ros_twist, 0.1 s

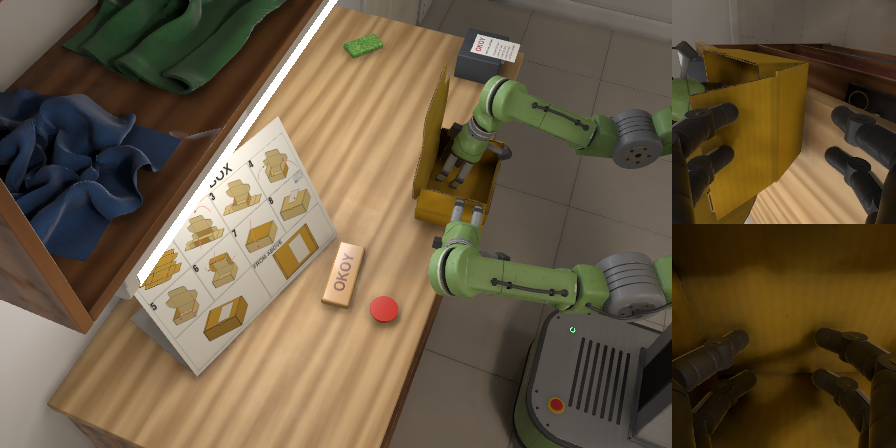R 600 -33 884, 29 2 -96, -6 100 0, 48, tips 19 -33 147, 18 31 147, -18 31 147, -18 -31 146. L 522 183 960, 9 -78 -61, -4 61 -79, 69, tips 18 43 147, 18 -42 147, -18 -48 146, -18 42 147. Base. Camera 472 966 1999, 22 -55 -81, -92 -38 0

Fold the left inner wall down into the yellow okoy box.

right_twist: {linear: {x: 0.000, y: 0.000, z: 0.000}, angular: {x: 0.00, y: 0.00, z: 0.00}}
right_gripper: {position: 0.066}
right_thumb: {thumb_x: 0.000, thumb_y: 0.000, thumb_z: 0.000}
right_index: {index_x: 0.000, index_y: 0.000, index_z: 0.000}
right_middle: {middle_x: 0.000, middle_y: 0.000, middle_z: 0.000}
right_ring: {ring_x: 0.000, ring_y: 0.000, ring_z: 0.000}
left_twist: {linear: {x: 0.079, y: -0.135, z: 0.019}, angular: {x: 0.20, y: -0.17, z: 0.23}}
left_gripper: {position: 0.070}
left_thumb: {thumb_x: 0.000, thumb_y: 0.000, thumb_z: 0.000}
left_index: {index_x: 0.000, index_y: 0.000, index_z: 0.000}
left_middle: {middle_x: 0.000, middle_y: 0.000, middle_z: 0.000}
left_ring: {ring_x: 0.000, ring_y: 0.000, ring_z: 0.000}
cmd_vel: {linear: {x: 0.000, y: 0.000}, angular: {z: 0.00}}
